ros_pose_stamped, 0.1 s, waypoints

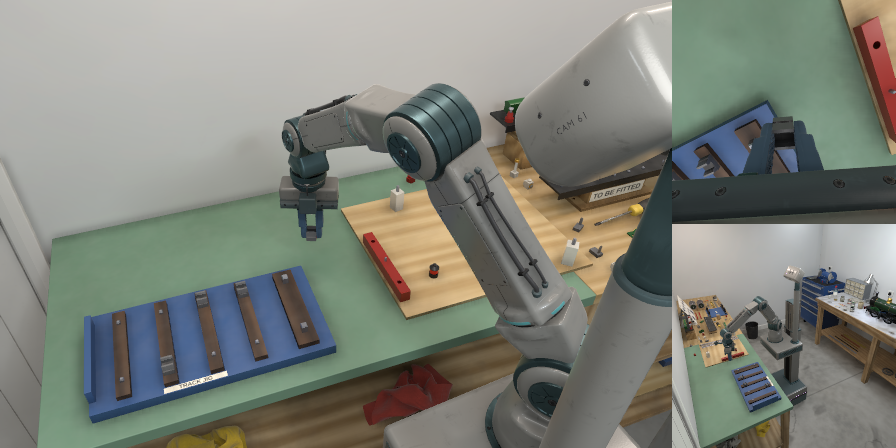R 574 178 122, 0 0 -100, -45 -89 0, 20. Camera -251 472 846, 72 -30 -63, -40 -92 -1
pose: {position: {x: 0.5738, y: 0.1780, z: 0.1220}, orientation: {x: 0.973, y: -0.229, z: 0.000, w: 0.002}}
gripper: {position: 0.0196}

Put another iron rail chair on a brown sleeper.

pose: {position: {x: 0.5491, y: 0.2499, z: 0.1215}, orientation: {x: 0.972, y: -0.235, z: 0.001, w: 0.001}}
gripper: {position: 0.0000}
